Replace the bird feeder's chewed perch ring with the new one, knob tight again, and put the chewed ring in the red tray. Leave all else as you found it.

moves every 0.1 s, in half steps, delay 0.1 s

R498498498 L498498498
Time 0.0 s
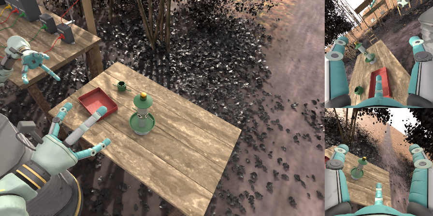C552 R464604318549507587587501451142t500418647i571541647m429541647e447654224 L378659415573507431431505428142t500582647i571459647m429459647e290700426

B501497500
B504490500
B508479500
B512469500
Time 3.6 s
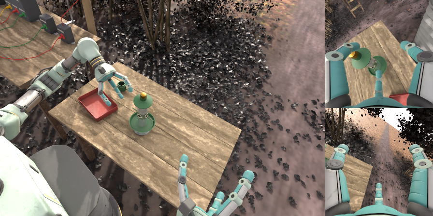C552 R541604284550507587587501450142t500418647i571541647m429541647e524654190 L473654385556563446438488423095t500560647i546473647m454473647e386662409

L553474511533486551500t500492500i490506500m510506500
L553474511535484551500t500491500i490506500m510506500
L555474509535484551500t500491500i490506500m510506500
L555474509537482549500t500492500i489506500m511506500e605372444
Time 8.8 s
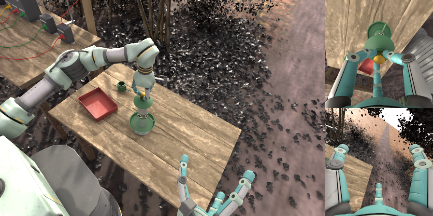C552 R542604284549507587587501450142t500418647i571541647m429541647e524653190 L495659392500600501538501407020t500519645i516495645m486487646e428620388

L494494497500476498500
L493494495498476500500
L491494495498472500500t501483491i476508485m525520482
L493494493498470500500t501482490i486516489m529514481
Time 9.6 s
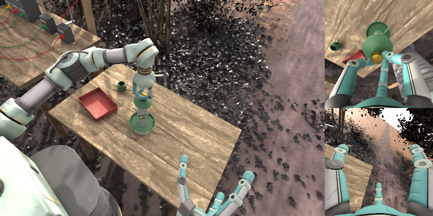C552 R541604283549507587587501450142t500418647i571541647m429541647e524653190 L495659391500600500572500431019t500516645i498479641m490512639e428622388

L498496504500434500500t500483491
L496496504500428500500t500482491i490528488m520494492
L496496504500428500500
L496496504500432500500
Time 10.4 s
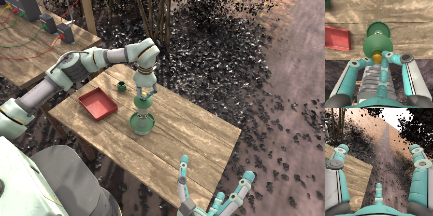C552 R542604284549507587587501450142t500418647i571541647m429541647e524653190 L496659391500600500600500496018t500516645i497479641m490512639e429622388

hold
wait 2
Li492525490m520496491
Lt500487493i498522494m514493495
Lt500500498i512513502m499485503
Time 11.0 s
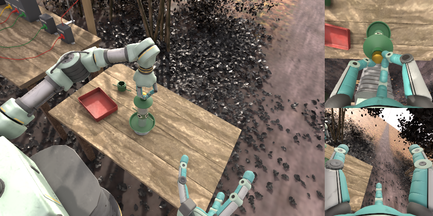C552 R542604284549507587587501450142t500418647i571541647m429541647e524653190 L496659391499600500600501497019t500516645i495480640m490512639e429621388

Lt500510501i525506506m488478507
Lt500511501i528504507m485475507
Lt500511501i526505505m485475506
Lt500504501i518503502m491484502
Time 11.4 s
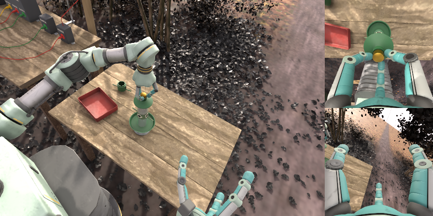C552 R541604284549507587587501450142t500418647i571541647m429541647e524653190 L495658391500600500600500497040t500528646i523485647m475487647e428621388

Li505502500m498495500
Li498502500m502501500
L496494496502508498500t500499500m503503500
L496490498500516498500
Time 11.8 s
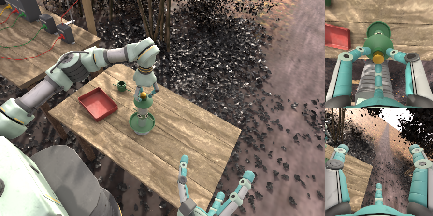C552 R542604284549507587587501450142t500418647i571541647m429541647e524653190 L495659391500600500600500495040t500528647i525486647m475485647e428621388

L496484500500534500500m502501500
L496480502500548500500i499500500m501501500
L496474500500566500500
L496472500500576500500
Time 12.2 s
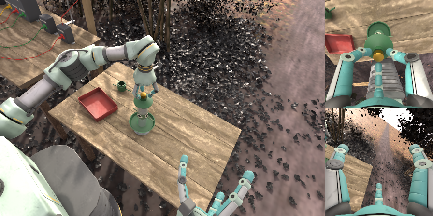C552 R542604284549507587587501450142t500418647i571541647m429541647e524653190 L495656392500600500594500467038t500527647i524487647m477486647e428618386

L496476498500582500500
L496484498500584500500
L496492500500586498500
L496496500500586498500
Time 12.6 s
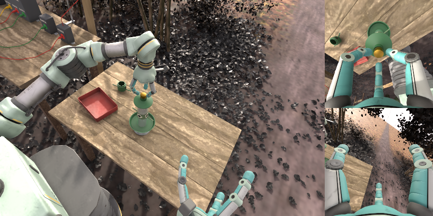C552 R542604284549507587587501450142t500418647i571541647m429541647e524653190 L495652391500600500558500419038t500527647i523487647m477486647e428613385

L496500500500586500500
L496502500500584500500
L496510498500582500500
L496518498500580500500
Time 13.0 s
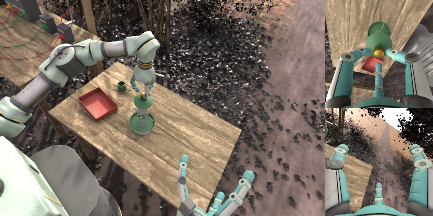C552 R541604284549507587587501450142t500418647i571541647m429541647e524653190 L495653392500600500515500401038t500527647i523487647m477486647e427612385

L496522500500576500500
L496524500500570500500e503518508
L496518500500554500500
L496512498500536500500
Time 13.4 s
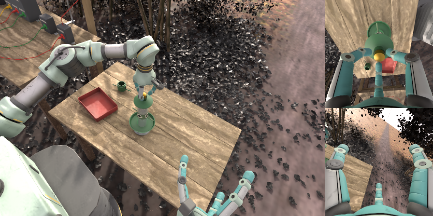C552 R541604284549507587587501450142t500418647i571541647m429541647e524653190 L495658391500600500470500405038t500527647i523487647m477486647e426614386

L496504500500518500500
hold
hold
hold
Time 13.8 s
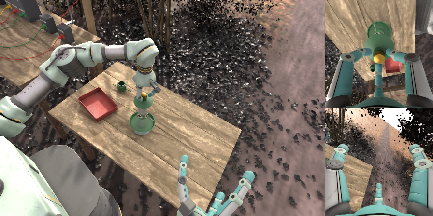C552 R541604284549507587587501450142t500418647i571541647m429541647e524653190 L495659392500600500462500407038t500527647i523487647m477486647e426614387

hold
hold
L494496499
hold
L494496499
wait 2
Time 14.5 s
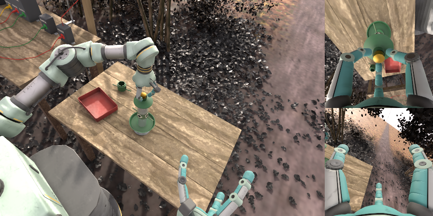C552 R541604284549507587587501450142t500418647i571541647m429541647e524653190 L495658391500600500462500407038t500527647i523487647m477486647e426614387

Lt500495500i496502500m504502500
Li495502500m505503500
Lt500494500i495503500
Lt500494500i495503500m505503500
Lt500494500i495503500m505503500
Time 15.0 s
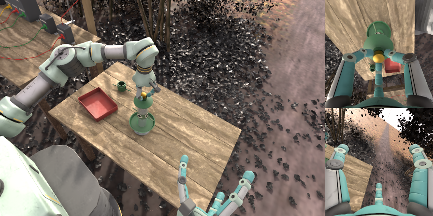C552 R541604284549507587587501450142t500418647i571541647m429541647e524653190 L495658391500600500463500407028t500522647i519489647m481489647e426614387

Lt500499500i499500500m505503500
Lt500495498i494504497m506504497
L496498500t500485493i482511490m517510490
Lt500481490i477514485m522513485
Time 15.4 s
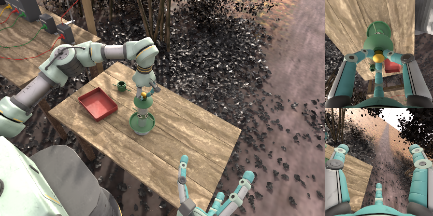C552 R541604284549507587587501450142t500418647i571541647m429541647e524653190 L495658391500600500463500407023t500520647i517490647m484491647e426614387

Li478513486m521512486
Lm521512487
L494496499500498498500i479513487
L494494499500496498500
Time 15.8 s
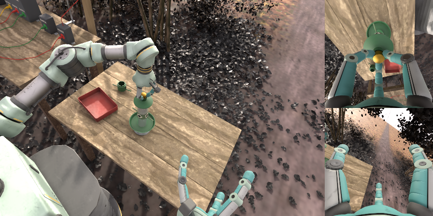C552 R542604284549507587587501450142t500418647i571541647m429541647e524653190 L495659391500600500463500407021t500518646i517490646m484491646e426614387

L494494499500488500500
L496494498500482500500t500481490i476514485m523514485
L496494498500478500500t500478488i473516482m525516482
L496494498500478500500t500477488i471516481m526516481
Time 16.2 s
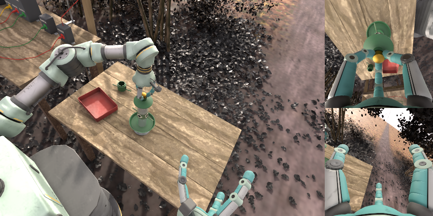C552 R542604284549507587587501450142t500418647i571541647m429541647e524653190 L495659391500600500472500404021t500518646i517491646m485490646e425614387

L496494498500476500500
L496494498500476500500t500477487
L496494498500478498500m526517481
L496494498500478500500t500483491i477512486m519513487
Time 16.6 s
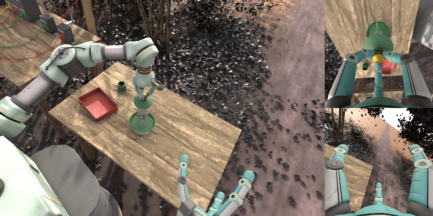C552 R542604284549507587587501450142t500418647i571541647m429541647e524653190 L495659391500600500489500401021t500518646i517491646m485490646e426615387

L496494498500478500500t500483492i478511487m519513488
L496494498500476500500
L496494498500476500500
L496496498500476500500
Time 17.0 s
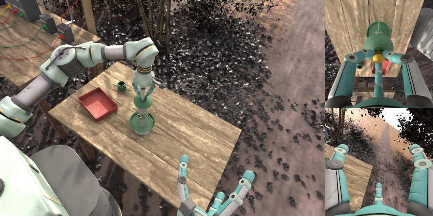C552 R542604284549507587587501450142t500418647i571541647m429541647e524653190 L495659391500600500502500400021t500518646i517491646m485490646e426615387

L496496498500478500500
L496494498502478500500
L496494498500478500500
L496494498500476500500
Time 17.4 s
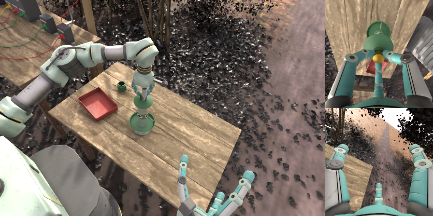C552 R542604284549507587587501450142t500418647i571541647m429541647e524653190 L495659391500600500516500401021t500518646i517491646m484490646e426615387

L496496498500476500500
L496496498500476500500
L496496498500478500500
L496494498500478500500
